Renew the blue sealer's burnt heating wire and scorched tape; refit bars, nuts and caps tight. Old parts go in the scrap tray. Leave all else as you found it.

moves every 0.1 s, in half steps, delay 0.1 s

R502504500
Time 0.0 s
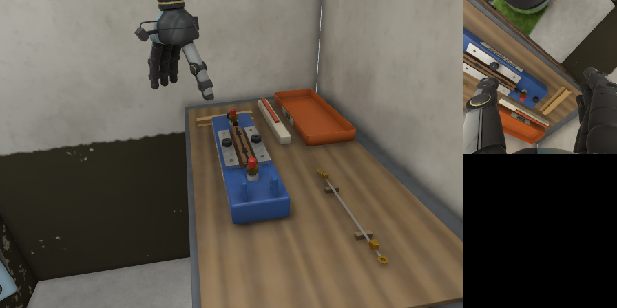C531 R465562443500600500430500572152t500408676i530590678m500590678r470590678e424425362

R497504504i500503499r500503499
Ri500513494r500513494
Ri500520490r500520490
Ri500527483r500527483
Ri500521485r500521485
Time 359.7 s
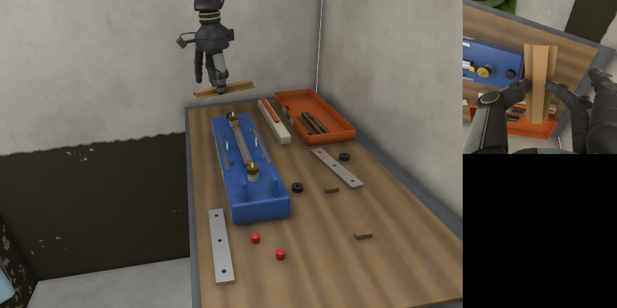C531 R483576479500600501455499589023t500473676i530596676m500519678r470596676e449453385

R527502399498444500500
R525504401500444500500
R524504403498444502500
R529504401498446502500
R529504401498446500500
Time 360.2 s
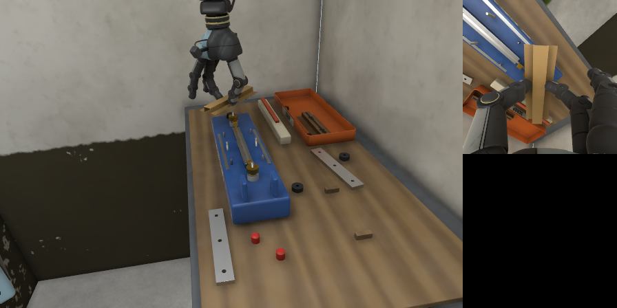C531 R490576452500600501416500555023t500473676i530596676m500519678r470596676e456443364

R527504401498444500500
R525502401500444502500
R525504401500446502500
R526506403498446500500
R523516409498448500500
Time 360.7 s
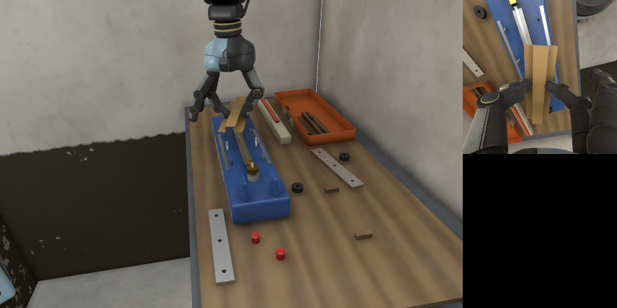C531 R496576424500600501400500507023t500473676i530596676m500519678r470596676e459436344

R520528426498458502500
R513542458498476502500
R506542487
R502526502500498500500
hold
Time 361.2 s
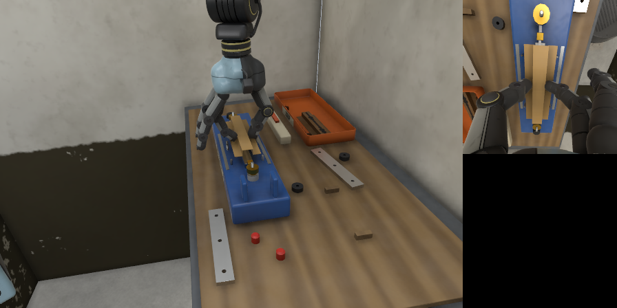C531 R498584414499600500401500486023t500473676i530596676m500519678r470596676e464437338

hold
hold
hold
R502514500
R502524500
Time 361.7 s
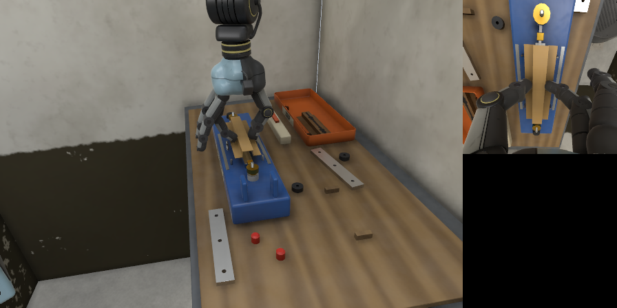C531 R498584414500600500401500486023t500473676i530596676m500519678r470596676e464438339

R502530502
R502526502
R502524502
R502522502
R502516502
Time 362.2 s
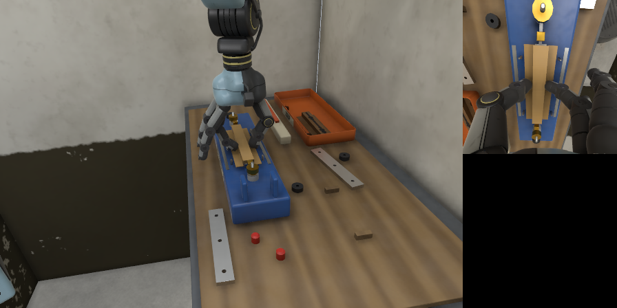C531 R499591414499600500401499486023t500473676i530596676m500519678r470596676e467441341

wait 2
Rt500505498i500499500m500494498r500499500
Rt500502499m500498499
Rt500499500i500501500m500501500r500501500
Ri500501500r500501500
Rt500499500m500501500
Rt500498500m500501500
R502502502
R502488502m500501500
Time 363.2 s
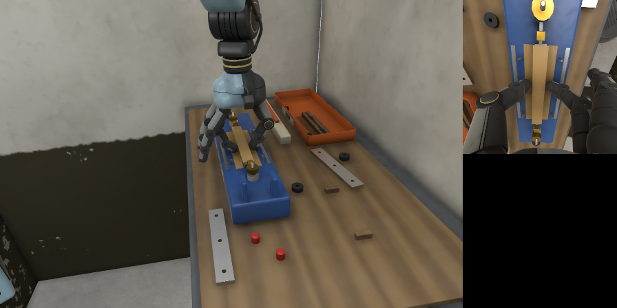C531 R499591414500600500401500486025t500471676i530596676m500520677r470596676e467441341

R502472502i500505497m500502500r500505497
R502462500t500501500i500516491m500504500r500516491
R502464502t500502500i500519489m500503501r500519489
R502478502t500503500i500519488m500502501r500519488
Ri500513490r500513490
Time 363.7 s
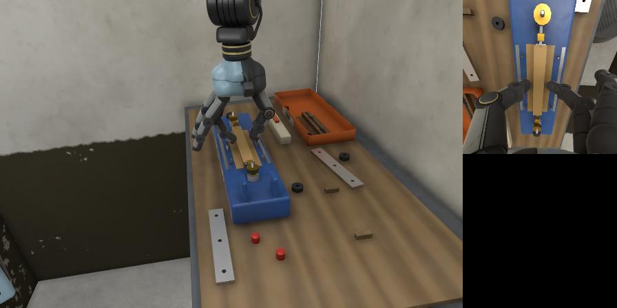C531 R499583414500600501401500486029t500471676i530613667m500524678r470613667e463437338

Ri500508493r500508493
Ri500505496r500505496
R502504502500502500500t500502500i500504497m500498500r500503497
R512504502500516500500t500505500m500495500
R524504500500534500500t500503499i500499500m500495498r500499500
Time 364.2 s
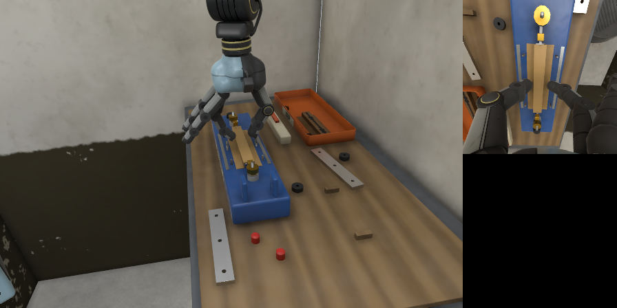C531 R499582414500600500401500488026t500474676i530625657m500523678r470624658e463437338

R539506498500556500500t500501500i500499500m500499500r500501499
R549508498500572500500i500501499m500499500
R557508497500580500500t500504499i500502498m500495499r500499501
R557506497500584500500t500501500i500505496m500499500r500500501
R557506497500584500500t500501500m500498500
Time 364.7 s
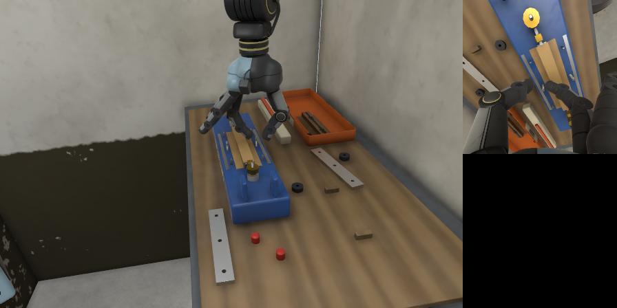C531 R511583413500600501411499546017t500478675i530620661m500518677r470624657e464439343

R557506497500584500500m500502501
R557508497500584500500
R560508496500584500500
R557508497500584500500
R557506497498584500500i500502498
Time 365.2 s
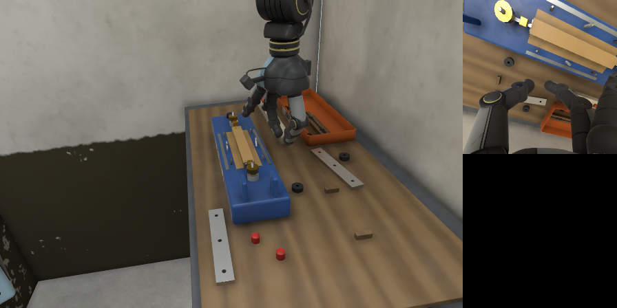C531 R525584411500600501470499595018t500478675i530623659m500519678r470624657e465443350

R557506497498584500500
R557508497500584498500
R558508495500584498500i500503497
R557506497500584500500
R557508499500584500500
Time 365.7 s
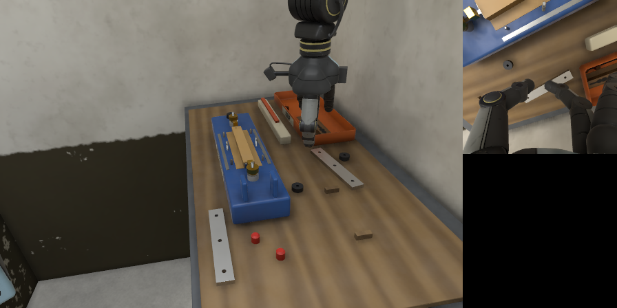C531 R540585410500600500546500589018t500478675i530623659m500519678r470624657e467449359

R559508498500584498500
R555510497500582498500
R551516498500574500500
R535532500500548500500
R518542501500522498500
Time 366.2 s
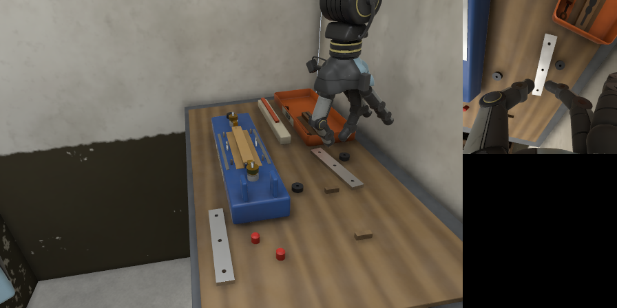C531 R554587409500600500593500536018t500478675i530623659m500519678r470624657e471457366

R504530501500508498500
hold
hold
hold
R502526502
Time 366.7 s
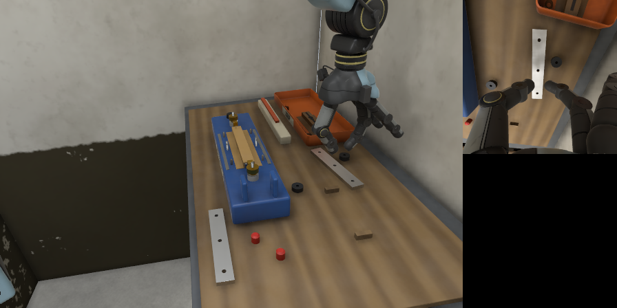C531 R555592409501600500595499530018t500478675i530623659m500519678r470624657e471459367

R502546502500498500500
R502552502
R502542500
R500536500
R502532502
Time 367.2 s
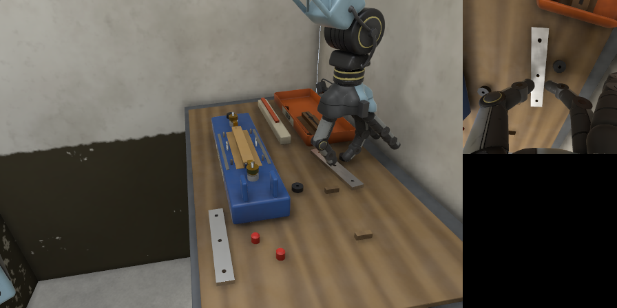C531 R555601409500600500595499531018t500478675i530623659m500519678r470624657e475464369

R502520502
hold
Rt500500501
hold
Ri500502498m500498500
Rt500503501m500495500
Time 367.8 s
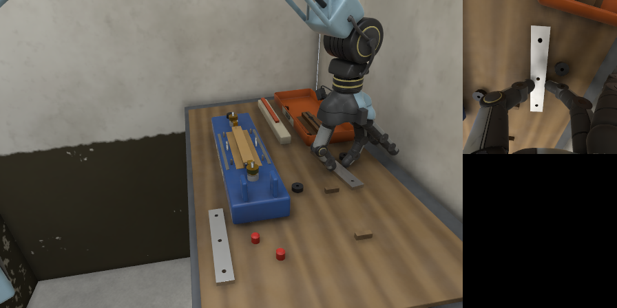C531 R555604409500600500595500531017t500478675i530622659m500519678r470624657e475465369

Rt500504500m500495500
Rt500505500m500495500
Rt500505500m500500499
Rt500506500
hold
Rt500507499
Rt500507499m500501501
Rt500507499
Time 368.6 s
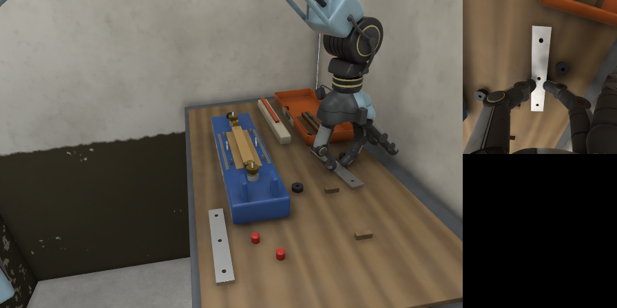C531 R555603409500600500595500531011t500482677i530621660m500516678r470624657e475464369

Rt500507499
Rt500501499m500499499
Rt500506497i500502498m500491496r500498501
Rt500511495i500498502m500483493r500495505
R504512501t500515494i500494505m500480492r500493506
Ri500492506r500492506
R504510501i500492506m500480491r500492506
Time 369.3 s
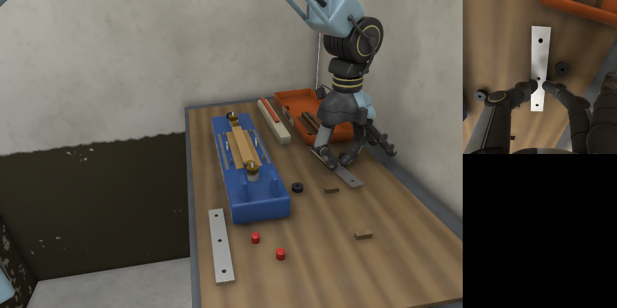C531 R555603409500600500595500531007t500484676i530616665m500514677r470617663e475464369

R504498501i500494505r500492506
R504480501i500493505r500492505
R502448502i500496503r500492505
R497420504r500492505
R479404507500502500500r500492505
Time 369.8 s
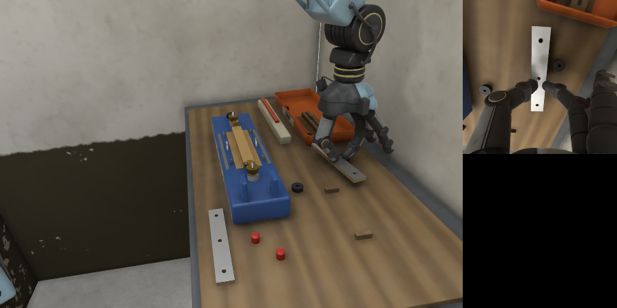C531 R555593409501600501595499531007t500484676i530608671m500515677r470605671e472459367

R454408511498504502500
R418438519498508502500
R393476525500512500500
R380498527500514500500
R378502526500514502500
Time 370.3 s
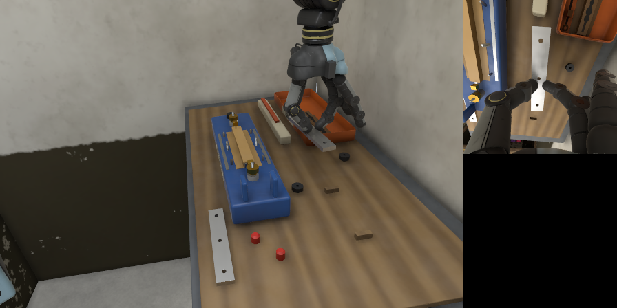C531 R533579413501600500597499523007t500484676i530608671m500515678r470599675e454443367

R382504525500512502500
R393506523498510502500
R424512516498508502500
R458522511
R485520506500502502500
